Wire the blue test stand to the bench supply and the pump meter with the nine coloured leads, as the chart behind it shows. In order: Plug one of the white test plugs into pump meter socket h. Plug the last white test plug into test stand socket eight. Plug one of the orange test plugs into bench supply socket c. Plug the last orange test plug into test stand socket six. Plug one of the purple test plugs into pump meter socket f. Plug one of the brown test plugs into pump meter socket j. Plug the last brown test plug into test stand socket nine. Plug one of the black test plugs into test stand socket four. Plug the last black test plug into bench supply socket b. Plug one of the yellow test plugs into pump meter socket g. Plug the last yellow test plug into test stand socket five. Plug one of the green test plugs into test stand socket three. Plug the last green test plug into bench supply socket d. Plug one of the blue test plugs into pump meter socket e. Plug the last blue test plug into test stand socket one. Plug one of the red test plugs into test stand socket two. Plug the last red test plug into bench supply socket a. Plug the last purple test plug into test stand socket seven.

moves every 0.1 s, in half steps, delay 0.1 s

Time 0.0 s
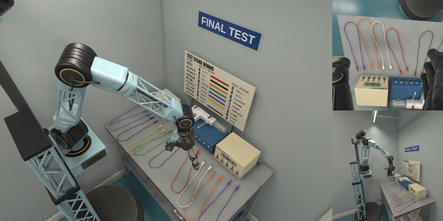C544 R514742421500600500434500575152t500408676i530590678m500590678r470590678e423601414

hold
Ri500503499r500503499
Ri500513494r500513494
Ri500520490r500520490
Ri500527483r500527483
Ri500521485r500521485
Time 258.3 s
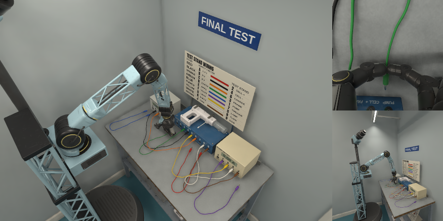C544 R493828532503600502435500576000t500487658i530621660m500507660r470621660e471654486

R492428506
R480410511
R459412529
R435432546i500500499
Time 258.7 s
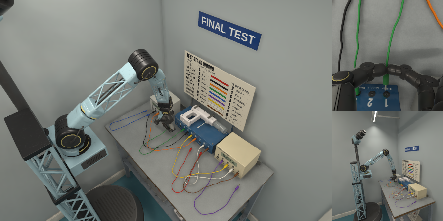C544 R491816534504600503435500576000t500487658i530620661m500507660r470619661e467644481

R414462563498498502500
R406486567498498504500
R408504565
R416518561498500502500
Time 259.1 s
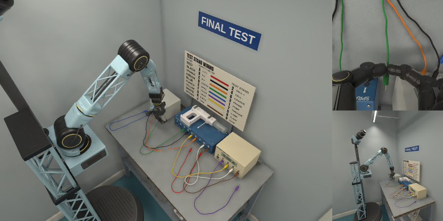C544 R475806545503600502435500576000t500487658i530619661m500507660r470619661e457636488

R437538546
R467554529
R503560524
R525558525
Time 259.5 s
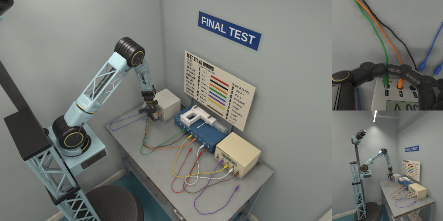C544 R462813555502600501435500576000t500487658i530620660m500507660r470619661e452641502

R529542525
R525524517
R514508510
hold
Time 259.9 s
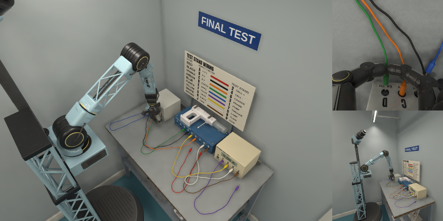C544 R467822559501600501435500576000t500487658i530620660m500507660r470619661e456650506

hold
hold
hold
hold
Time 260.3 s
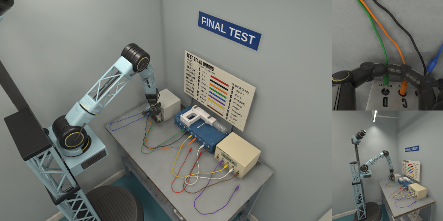C544 R467823560502600501435500576000t500487658i530620660m500507660r470619661e457651506

R502500502i500498502m500492496r500499501
R504500504500500502500
R506502506
R508504506i500501500r500501500
R508506506m500492495
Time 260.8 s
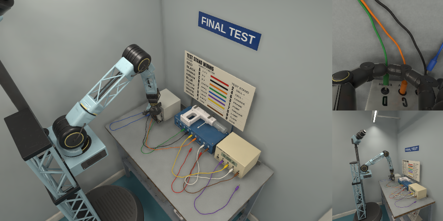C544 R468823561501600501435499576000t500487658i530618662m500507660r470619662e458652505

R508506506
R508506504
R506502504
R504498504
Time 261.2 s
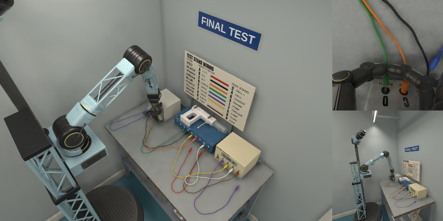C544 R469824562501600501435499576000t500487658i530620661m500507660r470620661e459653505

R504494504
R504490506
R504488506
R504488506
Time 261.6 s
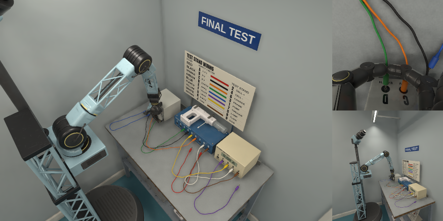C544 R470823562501600501435500576000t500487658i530620661m500507660r470620661e459653505

R504488506i500502498r500502498
R504490506
hold
Rt500504497i500502498r500502498
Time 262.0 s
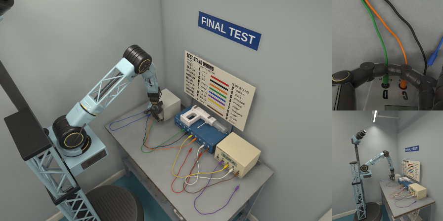C544 R470821562501600501435500576000t500487658i530619662m500508660r470619662e459652504

Ri500502498r500502498
Ri500502498m500495497r500502498
R502496504502498498500
R504496506504492496500
R506496506504486496500
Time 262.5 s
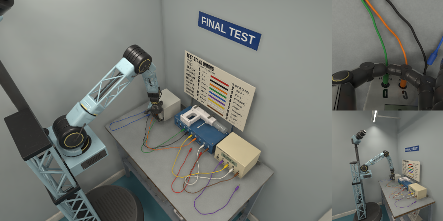C544 R470821563501600502434499575000t500487658i530616664m500508660r470616664e459652504

R508498508504482496500
R510498508506482494500
R510498508506484494500
R510496510506486496500i500502498r500502498
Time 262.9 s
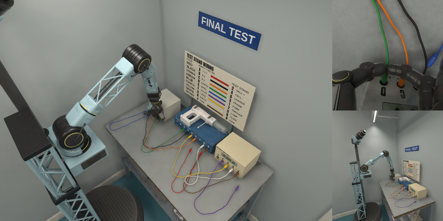C544 R471821563504600505426500567000t500486659i530616665m500508660r470616664e458651504

R512498510t500503497
R514498510i500502498r500502498
R510498510i500502498r500502498
R510496510t500504498i500502498r500502498
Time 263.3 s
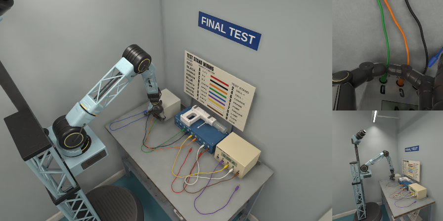C544 R472821564505600507423499564000t500486659i530612667m500508660r470613667e458651504

R500500500i500502498r500502498
R500498500
hold
Ri500502498r500502498
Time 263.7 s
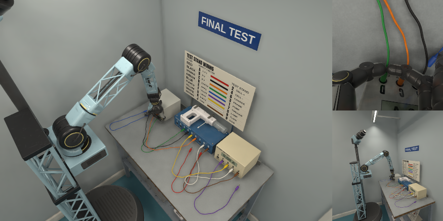C544 R472821564505600507423499564000t500486659i530608670m500508660r470609670e458651504

hold
Ri500502499r500502499
Rt500500499i500515488m500505500r500515489
Rt500496499i500516488m500509500r500516488
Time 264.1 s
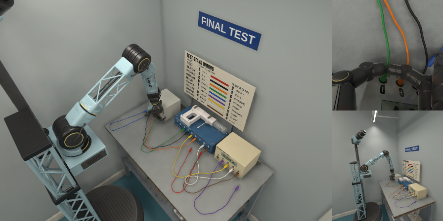C544 R472821564505600507423499564000t500486659i530606671m500508660r470607671e458651504

Rt500491499m500514500r500511491
R500498502t500489500r500505496
Rt500491499i500505496m500505500r500505496
Rt500497500i500505496r500505496
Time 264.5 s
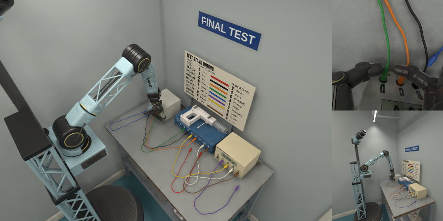C544 R472821564505600507423499564020t500477658i530619662m500521660r470619662e458651504

Rt500501500i500505496m500499500r500505496
hold
R500494498r500502498
R496484496r500502498
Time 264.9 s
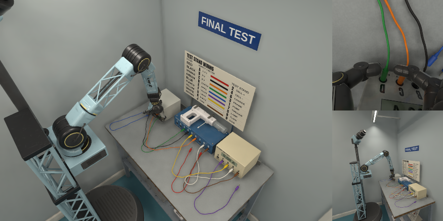C544 R472821564505600507423499564021t500477658i530624658m500521660r470623659e458651504

R494478494
Rr500503497
hold
hold
